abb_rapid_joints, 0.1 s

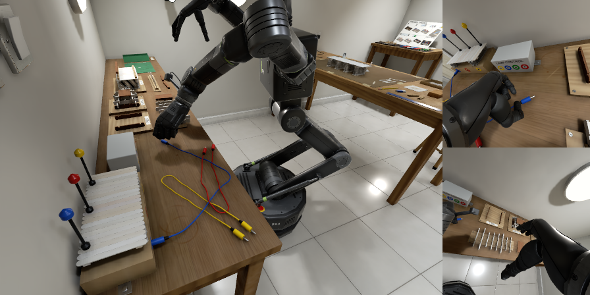R joints 134 7 -80 92 -91 100 -95, 431 70 321, 0 0 -100, 100 0 0, 96, tips 15 -12 123, 21 106 124, 4 106 125, -13 107 122, -28 104 102. L joints -40 134 30 116 60 -61 132, 530 317 35, 17 -14 -98, -63 -78 0, 8, tips 17 -31 106, 18 -64 108, 6 -44 74, -10 -41 66, -22 -39 59. Torso joints 185. Base. Camera 395 989 450, -8 -82 -57, -100 8 2
T_ROB_R: MoveAbsJ [134.4,6.6,-79.5,92.2,-91.4,100.3,-94.8], vmax, fine, tool0;
T_ROB_R: g_MoveTo 96.0;
T_ROB_R: Set_thumb [14.9,-12.0,123.1];
T_ROB_R: Set_index [21.1,105.6,124.2];
T_ROB_R: Set_middle [3.9,106.3,125.3];
T_ROB_R: Set_ring [-12.6,106.7,121.6];
T_ROB_R: Set_little [-28.2,104.4,102.2];
T_ROB_L: MoveAbsJ [-40.3,134.0,30.1,116.4,59.6,-60.6,132.0], vmax, fine, tool0;
T_ROB_L: g_MoveTo 8.0;
T_ROB_L: Set_thumb [17.0,-30.6,105.8];
T_ROB_L: Set_index [17.6,-63.7,107.7];
T_ROB_L: Set_middle [6.5,-43.5,73.6];
T_ROB_L: Set_ring [-9.6,-40.6,66.0];
T_ROB_L: Set_little [-21.6,-39.1,59.1];
Set_torso [184.7];
Set_base [0.0,0.0,0.0];

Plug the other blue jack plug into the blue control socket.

T_ROB_L: MoveAbsJ [-42.4,134.7,30.4,115.7,58.3,-60.2,133.5], vmax, fine, tool0;
T_ROB_L: Set_thumb [17.1,-30.5,105.8];
T_ROB_L: Set_index [17.6,-63.7,107.1];
T_ROB_L: Set_middle [6.4,-43.7,73.7];
T_ROB_L: Set_ring [-9.6,-40.6,66.2];
T_ROB_L: Set_little [-21.5,-39.1,59.1];
Set_base [-0.1,-0.1,0.0];
